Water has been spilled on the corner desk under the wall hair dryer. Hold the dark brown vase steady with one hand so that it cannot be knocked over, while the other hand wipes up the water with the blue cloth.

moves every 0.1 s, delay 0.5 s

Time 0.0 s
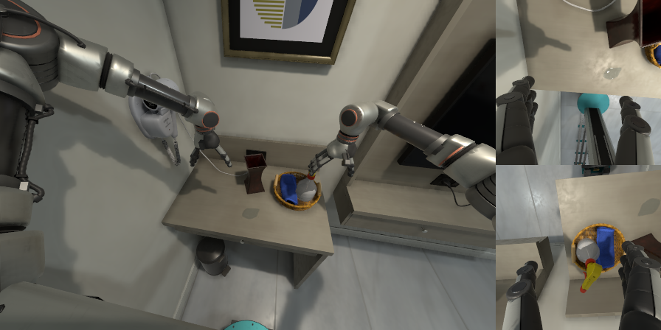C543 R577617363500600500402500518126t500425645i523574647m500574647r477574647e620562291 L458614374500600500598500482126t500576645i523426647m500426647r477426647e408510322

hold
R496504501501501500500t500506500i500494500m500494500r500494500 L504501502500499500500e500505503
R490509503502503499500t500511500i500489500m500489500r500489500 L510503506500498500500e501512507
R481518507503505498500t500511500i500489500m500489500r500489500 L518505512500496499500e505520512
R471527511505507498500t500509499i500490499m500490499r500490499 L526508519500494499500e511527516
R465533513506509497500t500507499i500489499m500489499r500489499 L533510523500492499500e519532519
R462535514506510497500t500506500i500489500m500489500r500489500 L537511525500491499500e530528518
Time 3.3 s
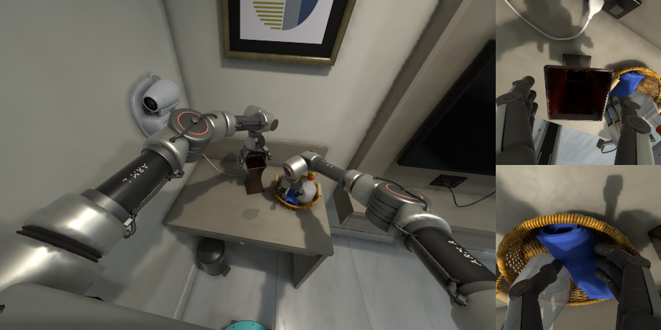C543 R551675381513597520412502547049t500466645i523533646m500533646r477533646e585589303 L505637403503600500598497518126t500576645i523426647m500426647r477426647e460556333

hold
Rt500503500i500497500m500497500r500497500 Lt500497500i500504500m500504500r500504500
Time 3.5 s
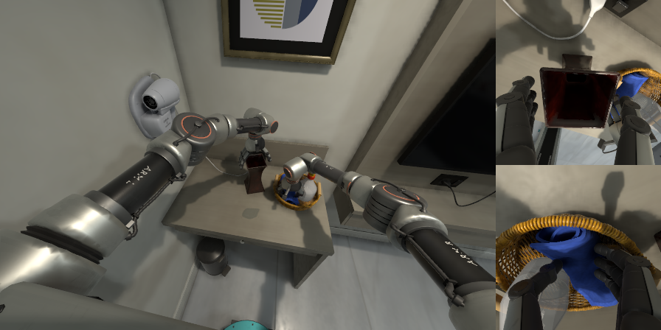C543 R551677382512597520412501547049t500466645i523533646m500533646r477533646e584591303 L505640403503600500598497518126t500576645i523426647m500426647r477426647e461559332

Rt500505500i500495500m500495500r500495500 Lt500495500i500505500m500505500r500505500
Lt500495500i500505500m500505500r500505500
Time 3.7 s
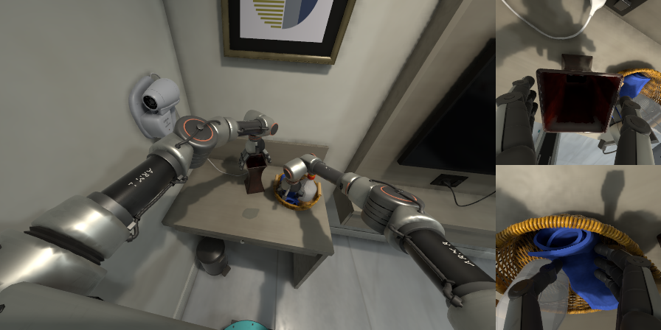C543 R551678382512597521412501547049t500466645i523533646m500533646r477533646e583592303 L505642403503600500598497518126t500576645i523426647m500426647r477426647e461561332

Rt500505500i500495500m500495500r500495500 Lt500496500i500504500m500504500r500504500
Rt500505500i500495500m500495500r500495500 Lt500496500i500505500m500505500r500505500
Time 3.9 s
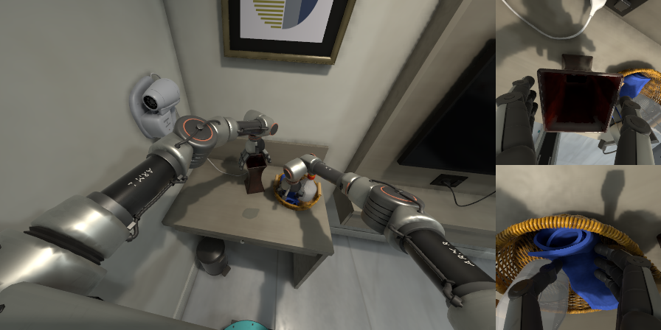C543 R551678382512597521412501547049t500466645i523533646m500533646r477533646e583592303 L505642403503600500598497518126t500576645i523426647m500426647r477426647e461560332

Rt500505500m500495500r500495500 L501500500
Rt500505500i500495500m500495500r500495500 Lt500497500i500504500m500504500r500504500
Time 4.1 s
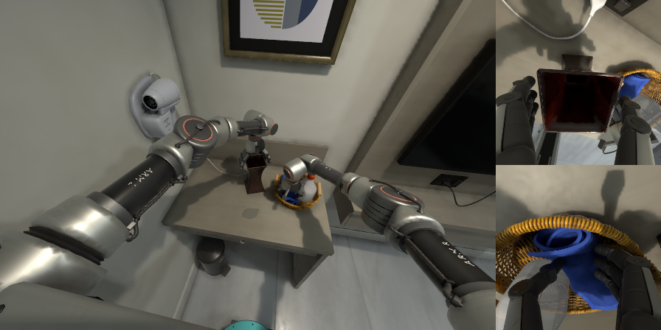C543 R551678382512597521412501547047t500467645i523532646m500532646r477532646e583592303 L505642403503600500598497518126t500574645i523428647m500428647r477428647e461560332

Rt500505500i500495500m500495500r500495500 Lt500497500i500504500m500504500r500504500
Rt500505500m500495500r500495500 Lt500497500i500504500m500504500r500504500
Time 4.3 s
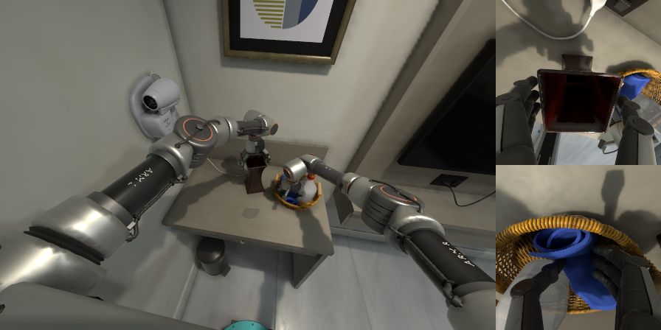C543 R551678382512597521412501547042t500469645i523530646m500529646r477529646e583592303 L505642403503600500598497518121t500571645i523432647m500432647r477432647e461560332

Rt500505500i500495500m500495500r500495500 Lt500497500i500504500m500504500r500504500
Rt500505500m500495500r500495500 Lt500497500i500504500m500504500r500504500
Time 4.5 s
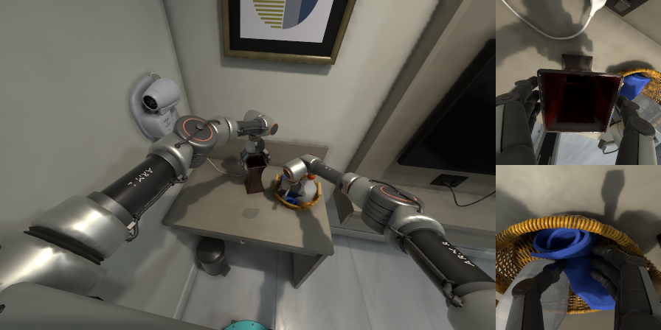C543 R551678382512597521412501547037t500472645i523528646m500526646r477526646e583592303 L505642403503600500598497518116t500568645i523435647m500435647r477435647e461560332

Rt500505500i500496500m500495500r500495500 Lt500496500i500504500m500504500r500504500
Rt500505500i500495500m500495500r500495500 Li500504500m500504500r500504500
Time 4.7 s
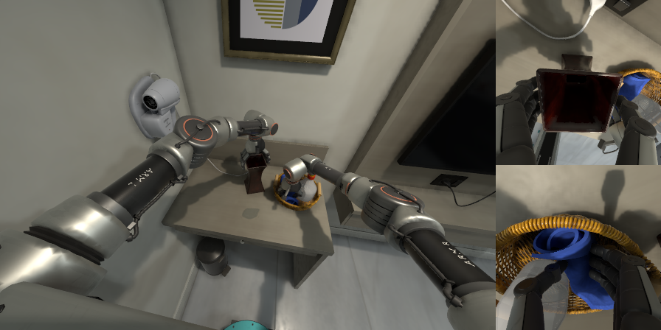C543 R551678382512597521412501547032t500474645i523525646m500524646r477523646e583592303 L505642403503600500598497518112t500567645i523437647m500437647r477437647e461560332

Rt500506500m500495500r500495500 Lt500496500i500504500m500504500r500504500
Rt500506500i500495500m500494500r500495500 Lt500496500i500504500m500504500r500504500
